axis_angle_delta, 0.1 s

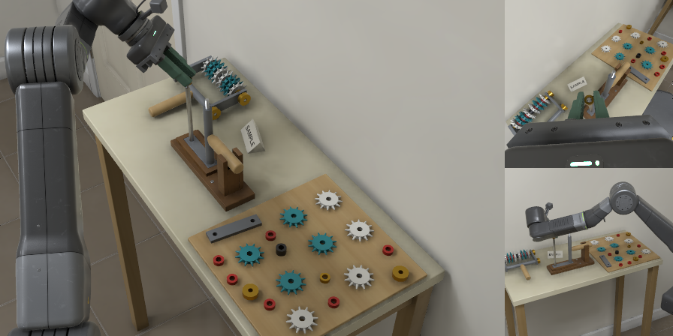R 676 290 198, 28 -65 -71, -91 -41 0, 17. Camera -207 -527 1102, 58 43 -70, 59 -80 0

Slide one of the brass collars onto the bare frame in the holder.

position: -0.1 0.0 -1.6; rotation: 0.73 -0.13 0.67 0.1; gripper: 0.0
